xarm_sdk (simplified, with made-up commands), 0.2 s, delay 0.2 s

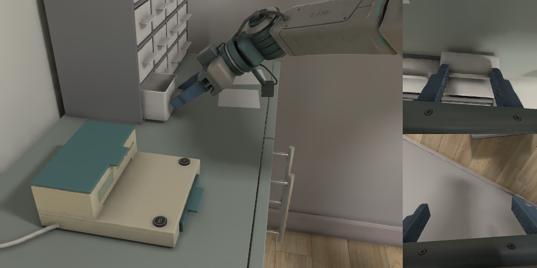R 359 -238 941, 0 0 -100, 0 100 0, 110. L 456 710 847, 41 65 -64, -84 54 0, 55. Camera -207 929 1190, 79 -31 -53, -36 -93 1
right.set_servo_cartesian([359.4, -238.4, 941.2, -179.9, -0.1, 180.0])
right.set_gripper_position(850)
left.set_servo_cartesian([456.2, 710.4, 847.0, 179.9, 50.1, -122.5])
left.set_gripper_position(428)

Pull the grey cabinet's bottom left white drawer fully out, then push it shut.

right.set_servo_cartesian([359.4, -238.6, 941.1, -179.9, -0.1, 180.0])
left.set_servo_cartesian([422.8, 657.5, 847.3, 179.9, 50.0, -122.5])
left.set_gripper_position(350)
